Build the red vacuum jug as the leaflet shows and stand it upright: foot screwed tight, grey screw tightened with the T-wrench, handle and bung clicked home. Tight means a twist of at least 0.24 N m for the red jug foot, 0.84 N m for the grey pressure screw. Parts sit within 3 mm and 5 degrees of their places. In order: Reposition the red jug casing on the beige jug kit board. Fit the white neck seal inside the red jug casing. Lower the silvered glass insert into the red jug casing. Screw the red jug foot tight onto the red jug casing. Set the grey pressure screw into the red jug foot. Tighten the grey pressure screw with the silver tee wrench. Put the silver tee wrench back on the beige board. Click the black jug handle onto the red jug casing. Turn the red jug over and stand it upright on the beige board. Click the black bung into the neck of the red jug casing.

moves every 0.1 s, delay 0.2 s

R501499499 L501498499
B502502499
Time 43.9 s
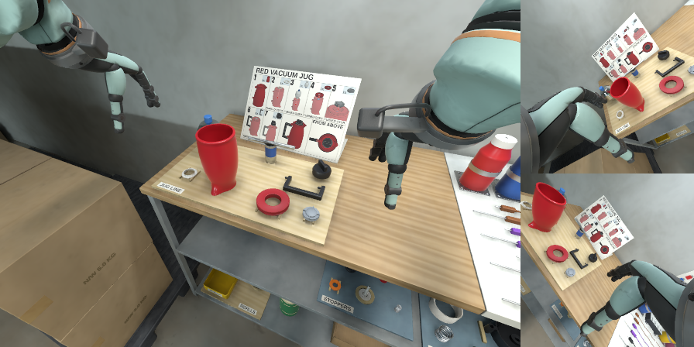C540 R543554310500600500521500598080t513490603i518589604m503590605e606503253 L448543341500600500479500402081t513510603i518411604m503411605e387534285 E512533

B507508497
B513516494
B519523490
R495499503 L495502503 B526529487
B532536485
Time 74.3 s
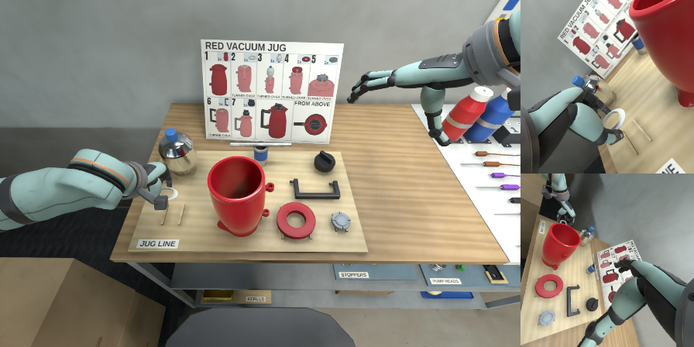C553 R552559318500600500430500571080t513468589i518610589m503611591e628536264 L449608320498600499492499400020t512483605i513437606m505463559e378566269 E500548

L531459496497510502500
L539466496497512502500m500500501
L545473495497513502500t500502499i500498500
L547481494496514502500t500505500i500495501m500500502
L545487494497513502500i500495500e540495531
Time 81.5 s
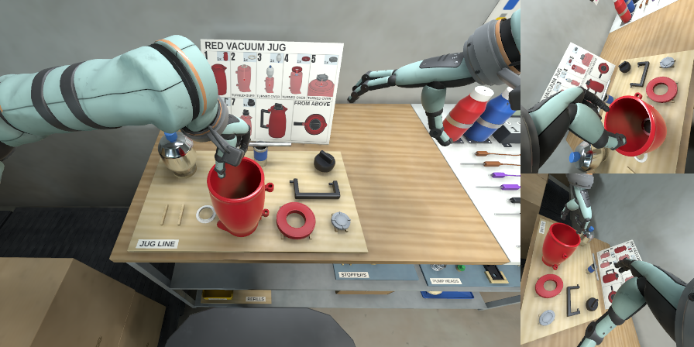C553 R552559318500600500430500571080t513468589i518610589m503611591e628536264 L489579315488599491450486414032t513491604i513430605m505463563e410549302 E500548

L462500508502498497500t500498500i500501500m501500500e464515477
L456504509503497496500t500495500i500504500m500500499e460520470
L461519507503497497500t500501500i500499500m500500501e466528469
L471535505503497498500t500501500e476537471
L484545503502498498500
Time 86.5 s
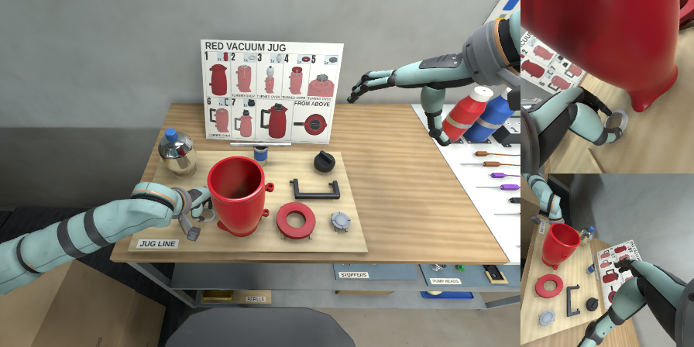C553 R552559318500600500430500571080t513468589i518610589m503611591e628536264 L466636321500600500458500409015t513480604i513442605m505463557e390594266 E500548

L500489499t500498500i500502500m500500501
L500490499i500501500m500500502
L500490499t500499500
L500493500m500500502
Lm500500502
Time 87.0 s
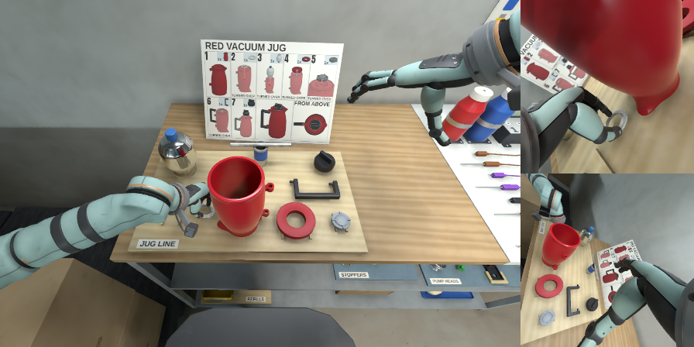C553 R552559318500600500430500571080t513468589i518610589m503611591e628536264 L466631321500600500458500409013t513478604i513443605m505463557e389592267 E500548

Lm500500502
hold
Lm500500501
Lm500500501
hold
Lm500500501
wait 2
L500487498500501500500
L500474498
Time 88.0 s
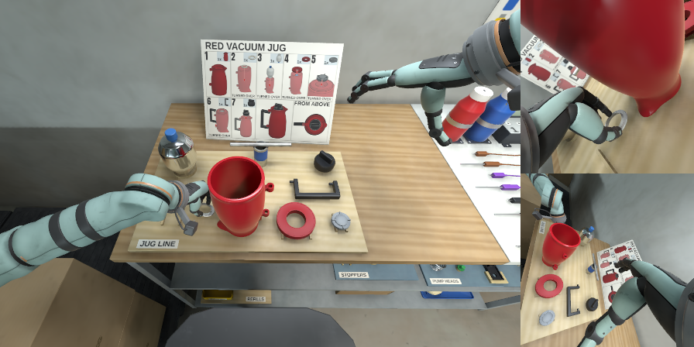C553 R552559318500600500430500571080t513468589i518610589m503611591e628536264 L466630322500600500458500409013t513479604i513443605m505464560e389591268 E500548

L501465499499501501500
L501459500
L501456499499501501500
L501455499499501501500
L501455499498501501500
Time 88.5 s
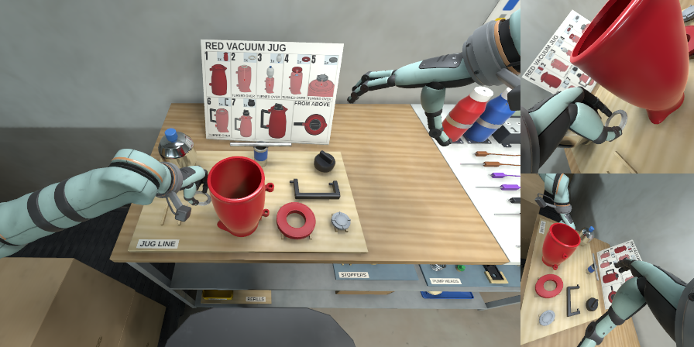C553 R552559318500600500430500571080t513468589i518610589m503611591e628536264 L466614321499600499456499410013t513479604i513443605m505464560e388584274 E500548

L501455499498501502500e502468519
L501455499e503469517
L502456498499501501500e502467514
L506457497498501501500e508465516
L512460496498501502500
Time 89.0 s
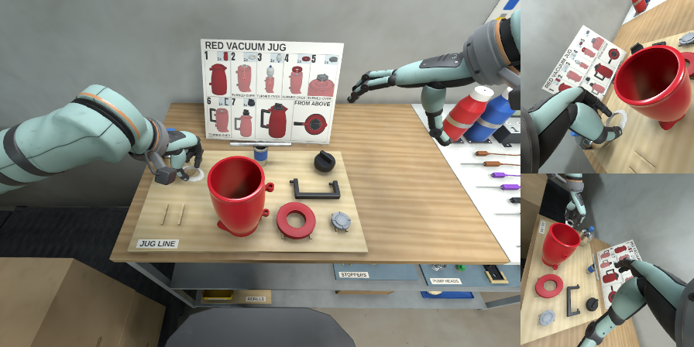C553 R552559318500600500430500571080t513468589i518610589m503611591e628536264 L467589321496600497455496411013t513479604i513443605m505464560e388566283 E500548

L525472494498502503500
L536484491497503503500
L540495490497503503500
L537502490498502502500e535495522
L526509492498502501500e526505514
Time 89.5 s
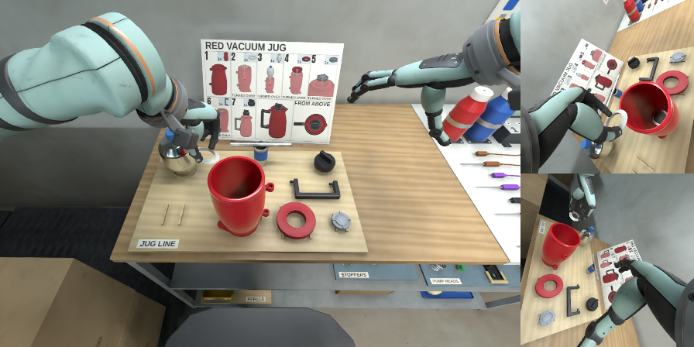C553 R552559318500600500430500571080t513468589i518610589m503611591e628536264 L480575318491599493452489413013t513479604i513443605m505464560e398549295 E500548

Re499504503 L514512495499501501500e515509508
L505508497
hold
hold
hold
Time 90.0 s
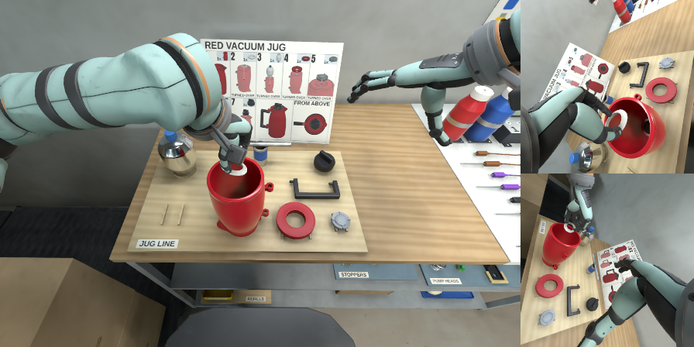C553 R552559317500600500430500571080t513468589i518610589m503611591e628537264 L490579315488599491450486414013t513479604i513443605m505464560e411549303 E500548

hold
hold
hold
L499499499
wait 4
L498508499
L498518499
L498525498
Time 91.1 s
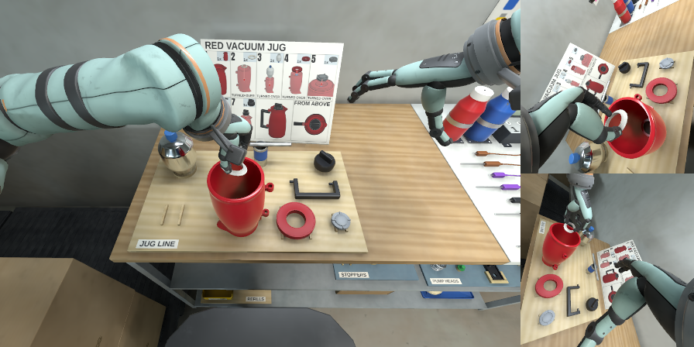C553 R552559318500600500430500571080t513468589i518610589m503611591e628537265 L490579315488599491450486414013t513479604i513443605m505464560e411549303 E500548

L498530499
L499534499e498535493
L499535498
L499532498
L500529499
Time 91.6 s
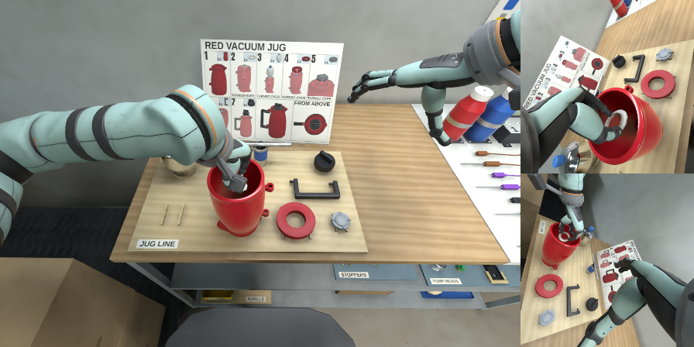C553 R552559318500600500430500571080t513468589i518610589m503611591e628537264 L489595316488599491450486414013t513479604i513443605m505464560e410562300 E500548

L500522499
L499516499
L499513499
L499511499
L499506498
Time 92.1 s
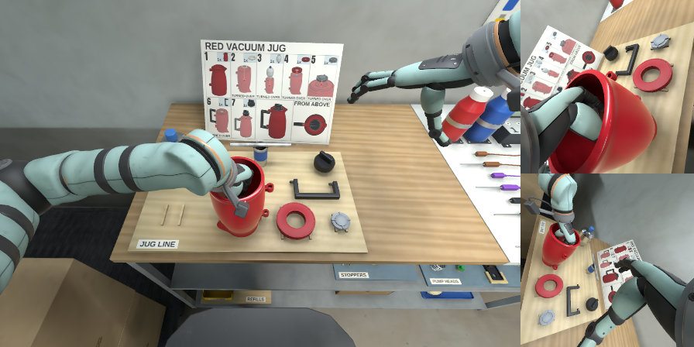C553 R552559318500600500430500571080t513468589i518610589m503611591e628537265 L489610316488599491450486414013t513479604i513443605m505464560e409574297 E500548

hold
L500499499
hold
Lt499500500i500501500
Lt499500500i500501500
Lt500501500i500499500
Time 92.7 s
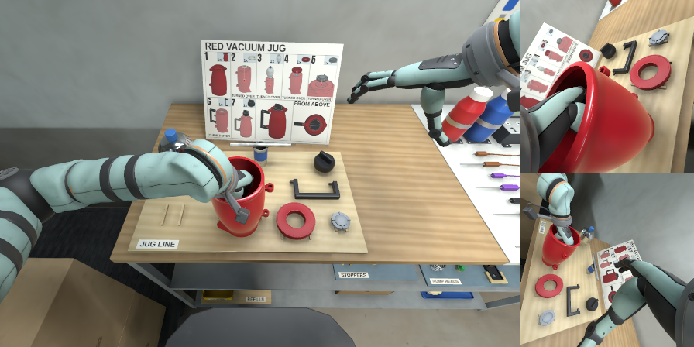C553 R552559318500600500430500571080t513468589i518610589m503611591e628537265 L490613315488599491450486414013t513479604i513443605m505464560e409577295 E500548

Li500498500
Lt501502500i500498500
Lt500504500i500497500
Lt500509500i500491500m500500501
Lt500510500i500490500
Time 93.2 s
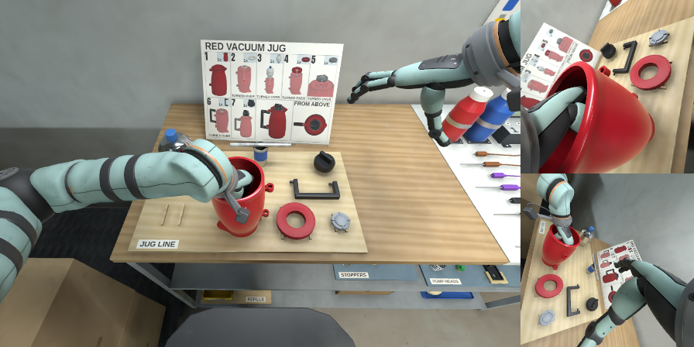C553 R552559318500600500430500571080t513468589i518610589m503611591e628537265 L490613315488599491450486414016t513480604i513441605m505464561e409577295 E500548

Lm500500501
Lm500500501
hold
hold
hold
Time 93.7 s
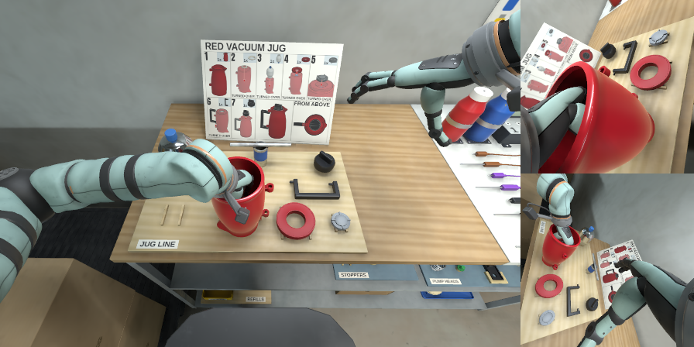C553 R552559318500600500430500571080t513468589i518610589m503611591e628537265 L490613315488599491450486414031t513491604i513431605m505464562e409577295 E500548

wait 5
L499497499
L499489499
L499479499
L499470499e501482508
L500464499
L500461499
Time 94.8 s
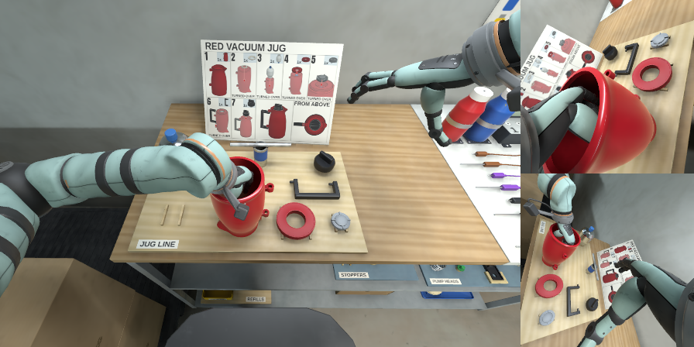C553 R552559318500600500430500571080t513468589i518610589m503611591e628537265 L489609315488599491450486414031t513491604i513431605m505464562e409573297 E500548

L499460499499500500500
L499462499
L499465499
L499471499e502480503
L499479499
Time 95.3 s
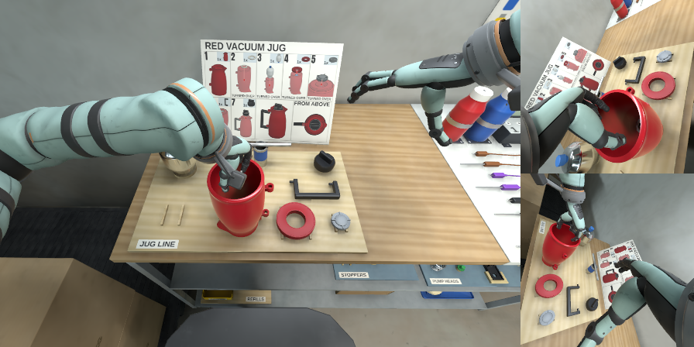C553 R552559318500600500430500571080t513468589i518610589m503611591e628537265 L489588315488599491450486414031t513491604i513431605m505464562e410557301 E500548

L499489499
hold
hold
hold
hold
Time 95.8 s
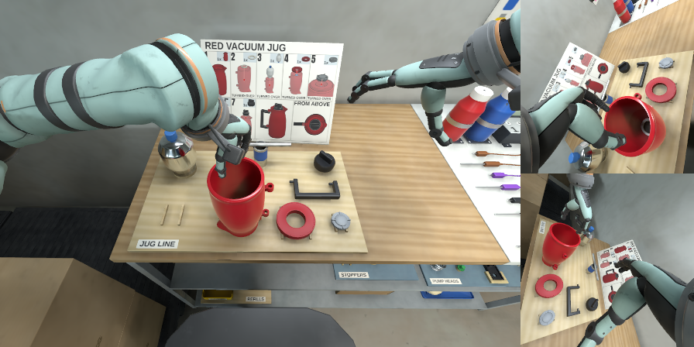C553 R552559318500600500430500571080t513468589i518610589m503611591e628537265 L489579315488599490450486415031t513491604i513431605m505464562e410550302 E500548

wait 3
L491500506501500499500
L482503515
L474506523501500498500
L469508528502500497500
L465509531503500498500e477526481
L463509533503500498500e481525481
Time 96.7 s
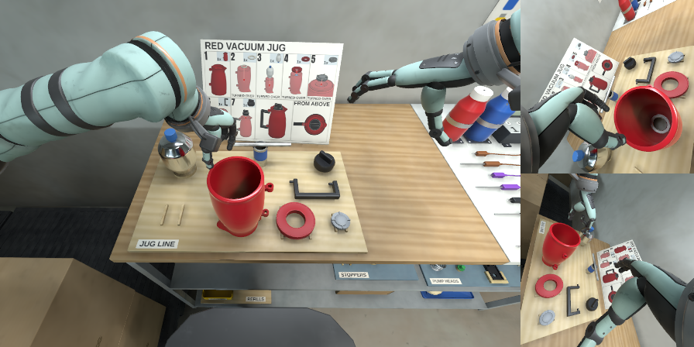C553 R552559318500600500430500571080t513468589i518610589m503611591e628537265 L481581324491599492450488414031t513491604i513431605m505464562e404555299 E500548

L463509534503500497500
L464509533503500498500
L464509533503499498500
L465509533503499498500
L467508531503500498500
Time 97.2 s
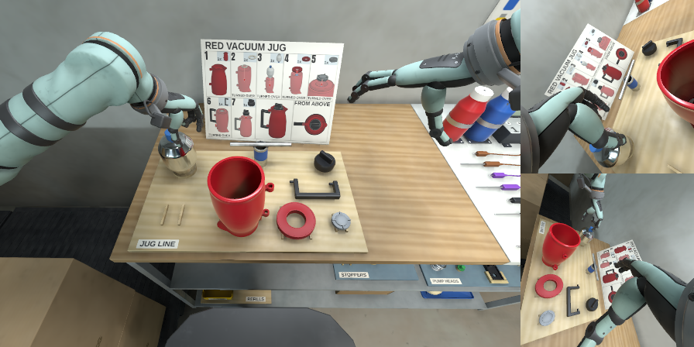C553 R552559318500600500430500571080t513468589i518610589m503611591e628537264 L462587343496600496449494414031t513491604i513431605m505464562e393566288 E500548

L470507527502500498500
L477505521502500498500
L484503515e503508500
L492501507
L498499501501499500500
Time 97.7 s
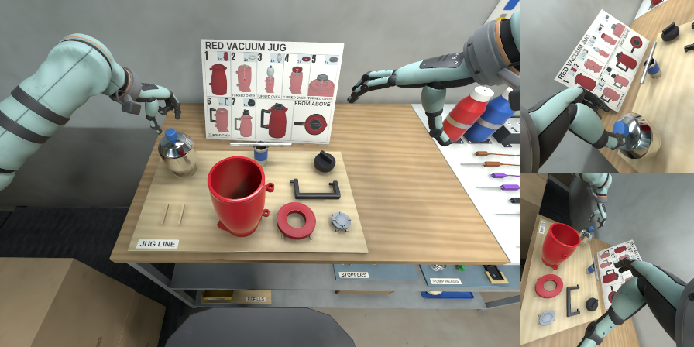C553 R552559318500600500430500571080t513468589i518610589m503611591e628537264 L446592358500600499449499414031t513491604i513431605m505464562e391571284 E500548

hold
hold
hold
hold
hold
hold
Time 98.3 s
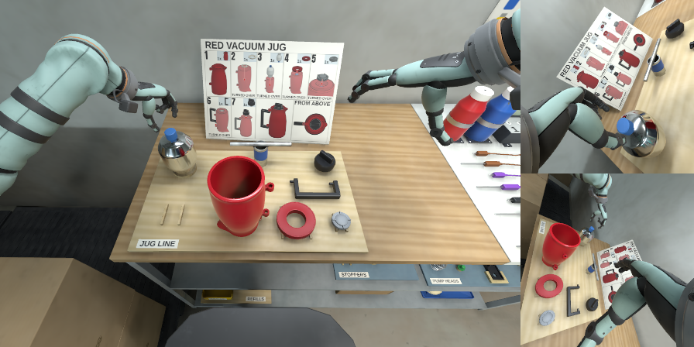C553 R552559317500600500430500571080t513468589i518610589m503611591e628537264 L444592359500600500450500414031t513491604i513431605m505464562e391572284 E500548

hold
L500505499
L500512499
L500514499
L500514499
L500513499
L500511499
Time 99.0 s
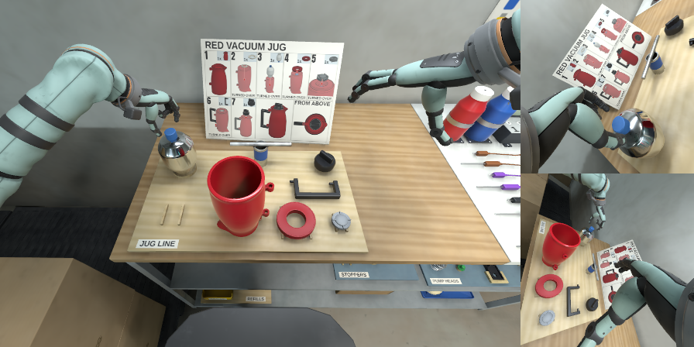C553 R552559317500600500430500571080t513468589i518610589m503611591e628537264 L444597359500600500450500414031t513491604i513431605m505464562e391575283 E500548

L500506499
hold
hold
hold
Lt500494500i500505500
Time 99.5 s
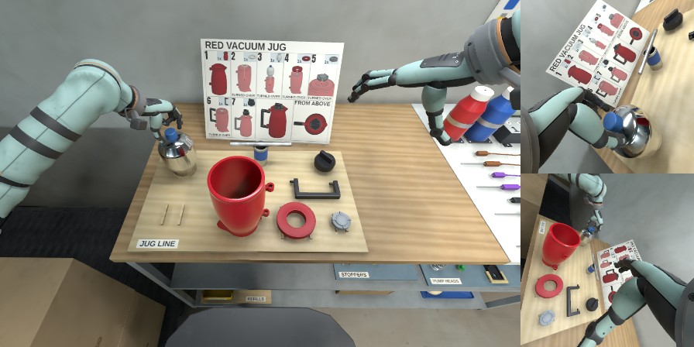C553 R552559317500600500430500571080t513468589i518610589m503611591e628537264 L445602359500600500450500414031t513491604i513431605m505464562e392578282 E500548

hold
Li500505500
Lt500496500i500505500
Lt500496500i500504500
Lt500496500i500505500
Lt500496500i500504500
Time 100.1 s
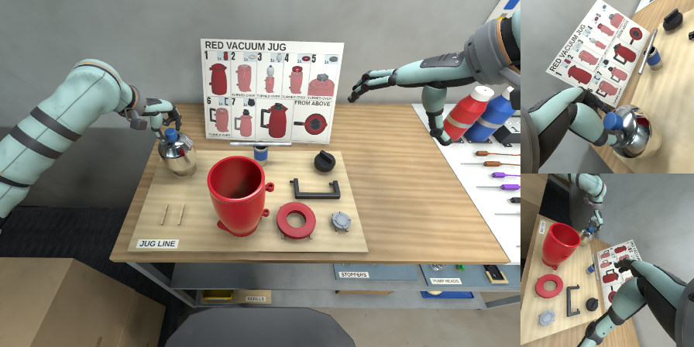C553 R552559317500600500430500571080t513468589i518610589m503611591e628537264 L445602359500600500450500414021t513484605i513438605m505464562e392578282 E500548

Lt500496500i500504500
Lt500496500i500504500
Lt500501500i500504500
Lt500495499i500505499
Lt501484496i502514496m500500498
Lt502474491i503522491m500500497
Lt503473490i504524490
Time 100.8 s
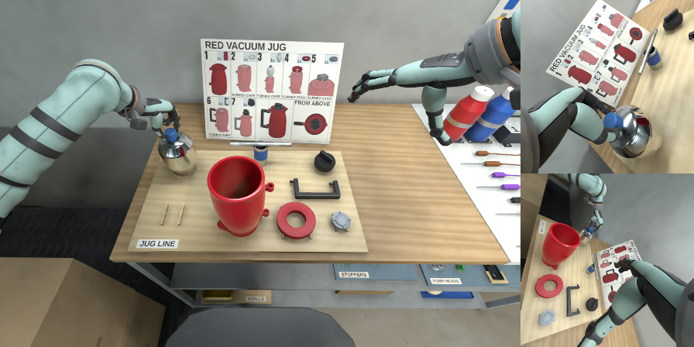C553 R552559317500600500430500571080t513468589i518610589m503611591e628537264 L445602359500600500450500414014t513480605i513444605m505464562e392578282 E500548

Lt503473490i505525490m500500497
hold
Lm500500497
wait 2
L500488499t502474490m500500498
L500478499
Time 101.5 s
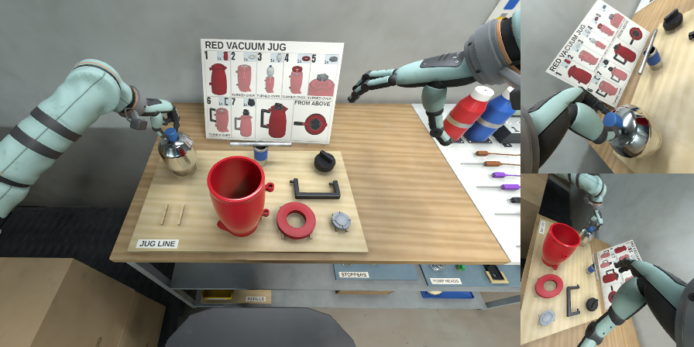C553 R552559317500600500430500571080t513468589i518610589m503611591e628537264 L445602359500600500450500414012t513478604i512444605m506464556e392578282 E500548

L502472497
L503468495m500499498
L506461493
L509455491
L510451489
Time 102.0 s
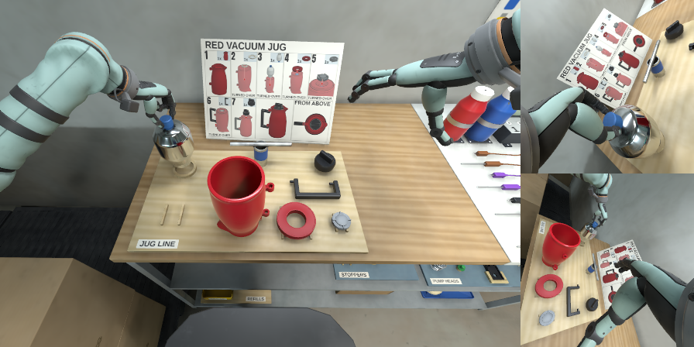C553 R552559317500600500430500571080t513468589i518610589m503611591e628537264 L446589358500600500450500414012t513478604i512444605m506463554e391571284 E500548

L510450489e504473510
L512451487
L514452485
L517456482
L521460478
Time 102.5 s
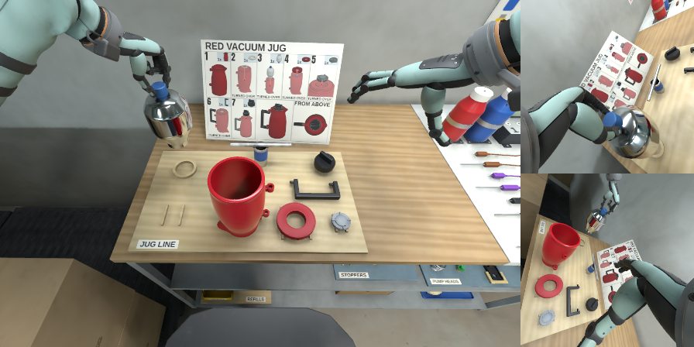C553 R552559318500600500430500571080t513468589i518610589m503611591e628537264 L453561352500600500450500414012t513478604i512444605m506463553e392553290 E500548

L526467473
L530474469
L533482467
L535490465e513484508
L536496464e514488509
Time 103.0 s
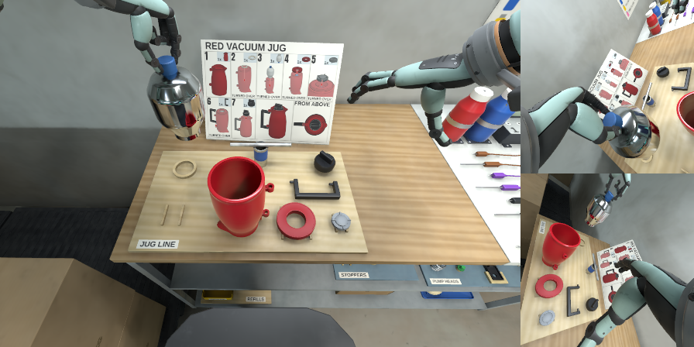C553 R552559318500600500430500571080t513468589i518610589m503611591e628537264 L466546339500600500450500413012t513478604i512444605m506463553e395540292 E500548

L535500465
L533503467
L529506471
L520507479
L512508486
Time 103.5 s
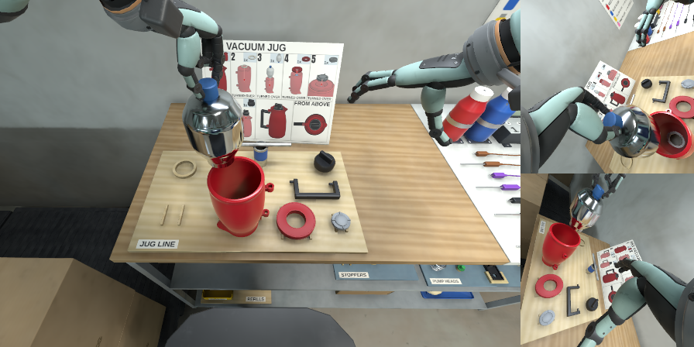C553 R552559318500600500430500571080t513468589i518610589m503611591e628537265 L485546321500600500450500414012t513478604i512444605m506463553e403530296 E500548

L505505492
hold
hold
hold
hold
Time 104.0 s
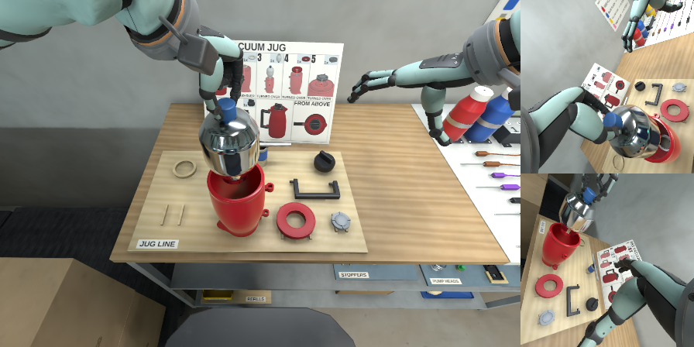C553 R552559318500600500430500571080t513468589i518610589m503611591e628537264 L490550316500600500450500414012t513478604i512444605m506463553e407529298 E500548

hold
hold
hold
hold
hold
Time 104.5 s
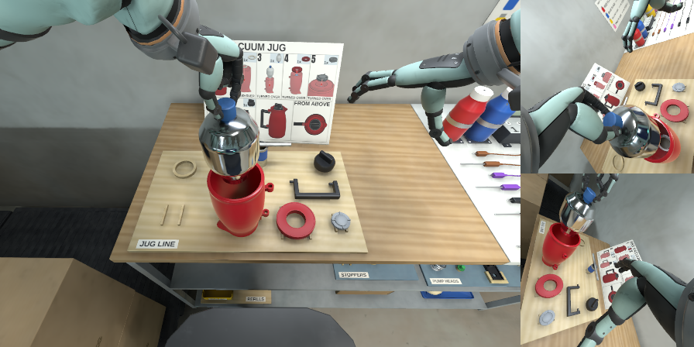C553 R552559318500600500430500571080t513468589i518610589m503611591e628537265 L490550316500600500450500414012t513478604i512444605m506463553e407529298 E500548

hold
hold
hold
L499509498501500500500
L499522498502501500500e498522504
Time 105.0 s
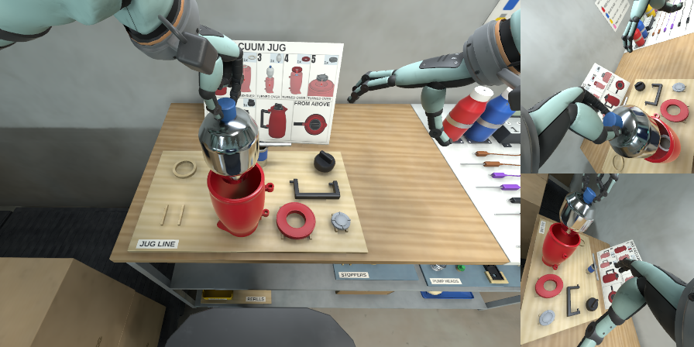C553 R552559318500600500430500571080t513468589i518610589m503611591e628537264 L490550316500600500450500414012t513478604i512444605m506463553e407529298 E500548

L499532498
L499538499
L499541499
L499542498
L499541498e497538498
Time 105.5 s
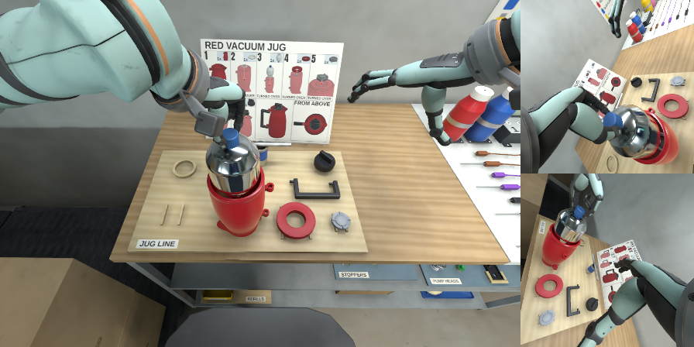C553 R552559318500600500430500571080t513468589i518610589m503611591e628537264 L490566316500600501449501414012t513478604i512444605m506463553e406539300 E500548

L499537498e499538497
L499529498
L499522499
L500517499
L500514499
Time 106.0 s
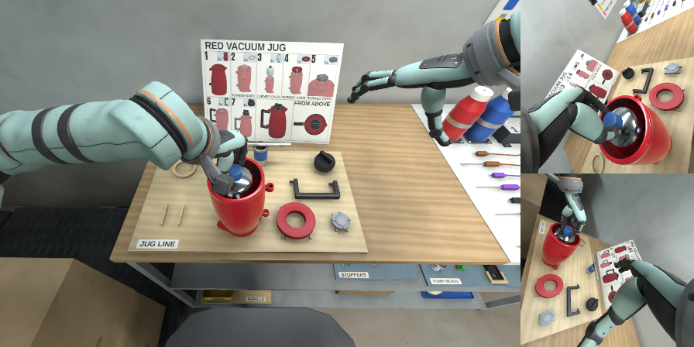C553 R552559318500600500430500571080t513468589i518610589m503611591e628537264 L489588316500600501449501414012t513478604i513444605m506463553e404560298 E500548

L499507499
hold
hold
hold
hold
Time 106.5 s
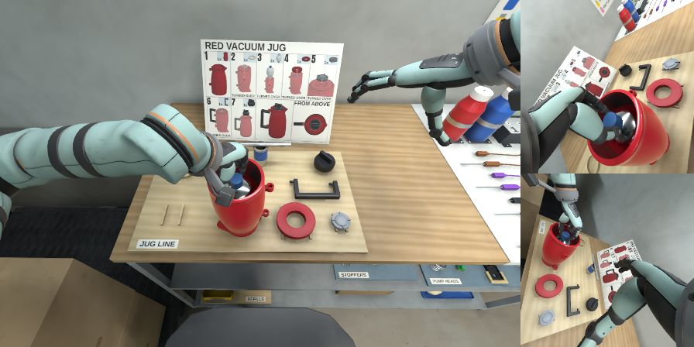C553 R552559318500600500430500571080t513468589i518610589m503611591e628537264 L490592316500600501449501414012t513478604i513444605m506463553e404563297 E500548

hold
hold
L500500498
L500502498
L500503498
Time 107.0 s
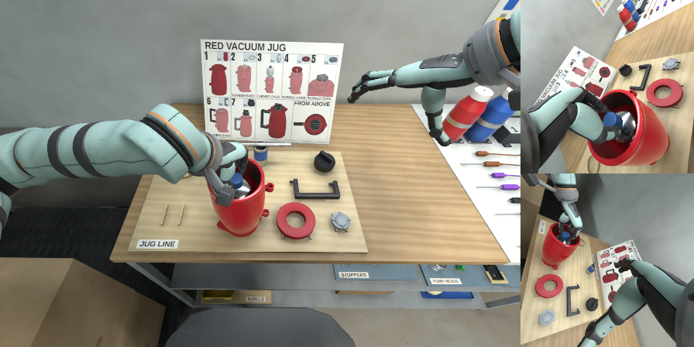C553 R552559318500600500430500571080t513468589i518610589m503611591e628537264 L490592316500600501449501414012t513478604i513444605m506463553e404563297 E500548

L500503498
Lt501474491i504526489
L499499499
hold
hold
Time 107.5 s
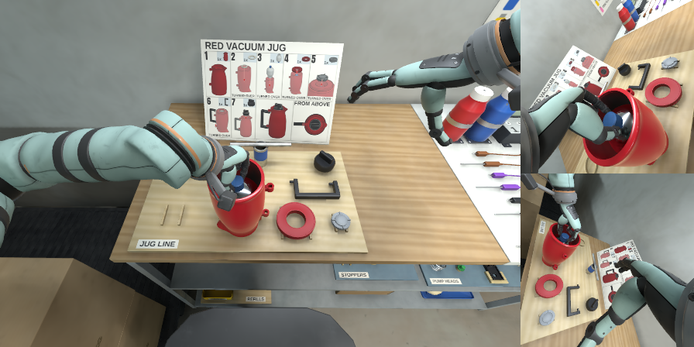C553 R552559318500600500430500571080t513468589i518610589m503611591e628537265 L490594315500600501449501414012t512478604i516444605m506463553e404565297 E500548

Lt505475490
hold
hold
Lt503487496i498514495
Lt499500500i500501500
Lt500501500i501499500
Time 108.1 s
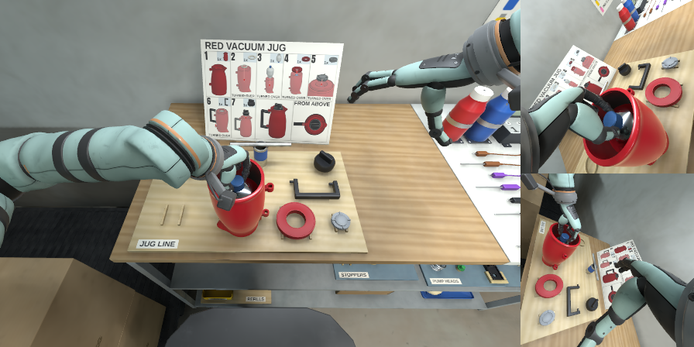C553 R552559318500600500430500571080t513468589i518610589m503611591e628537265 L490594316500600501449501414011t511477604i518444606m506463553e404565297 E500548

Lt500501500i501499500
Lt500501500i501499500
Lt500502500i500498500
Lt501510500i499490500m500501503
Lt502509500i496490500m500500505
Lt502506500i496494499m500500505
